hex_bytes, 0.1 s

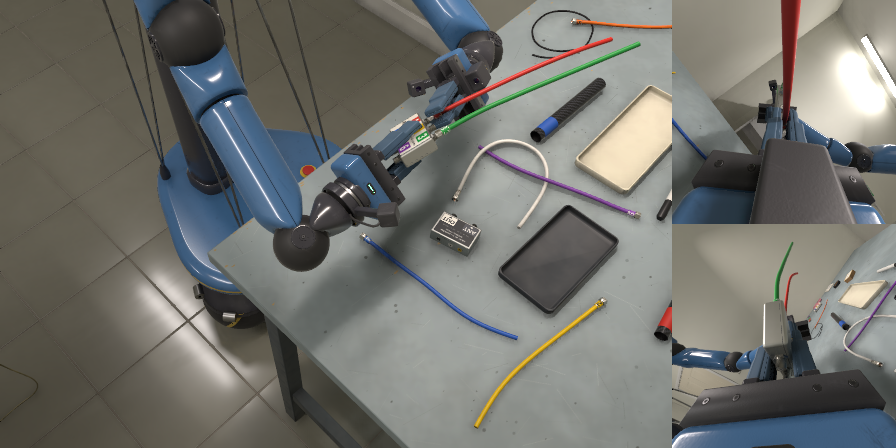R 104 711 628, 71 -15 69, 53 75 -39, 24. L 141 707 670, -41 -26 -87, -53 -71 46, 10. Base. Camera 932, -1 83 56, 100 1 0

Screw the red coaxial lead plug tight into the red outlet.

800800800800800800FDA800800800800800800FEE800800800
